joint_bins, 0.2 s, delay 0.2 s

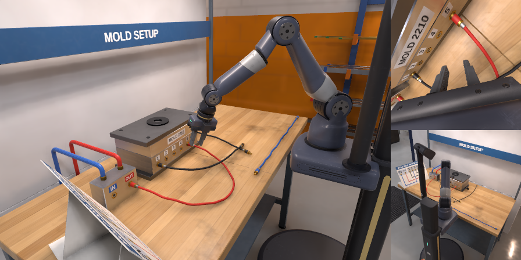R joints -34 44 82 -12 38 77, 528 286 108, 30 5 -95, -52 -83 -21, 34. Torso joints 588. Base. Camera -2 1139 588, 49 -78 -39, -85 -52 -3

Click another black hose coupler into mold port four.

137 120 144 124 127 151 78 128 128 128 128
